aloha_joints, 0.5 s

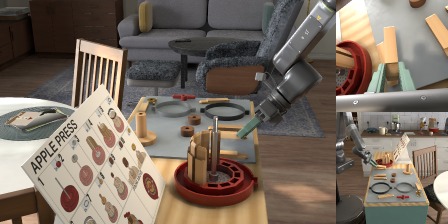R joints 11 37 108 88 30 -96, 512 28 71, 56 41 -72, 22 -91 -35, 23. Torso joints 506. Base. Camera 33 1027 561, 56 -75 -36, -80 -59 -1
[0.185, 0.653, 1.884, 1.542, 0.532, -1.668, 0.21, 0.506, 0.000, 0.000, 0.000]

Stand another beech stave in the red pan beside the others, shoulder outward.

[0.116, 0.595, 1.840, 1.256, 0.622, -0.818, 0.00, 0.506, 0.000, 0.000, 0.000]
